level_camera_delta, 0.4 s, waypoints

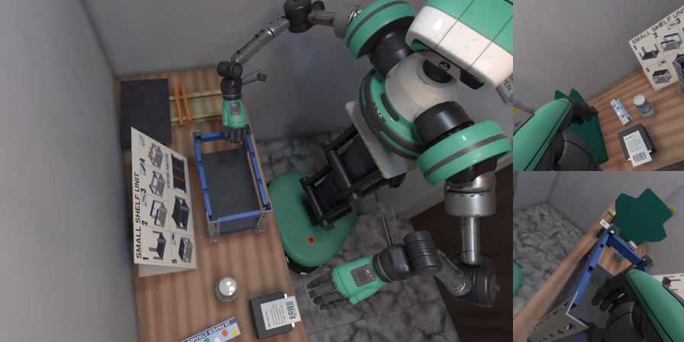R 44 1022 593, 0 100 -6, 23 -6 -97, 24, tips 15 28 123, 21 68 126, 4 68 125, -13 68 122, -28 71 109. L 263 792 92, 0 100 0, 93 0 36, 96, tips 15 12 123, 21 -106 124, 4 -106 125, -13 -107 122, -28 -104 102. Base. Camera 1228, 10 91 40, 99 -10 0

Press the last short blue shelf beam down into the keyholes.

R500494499499499498505t498495502i500500500m500500500r500500500 L495501499500500499500 B500500501
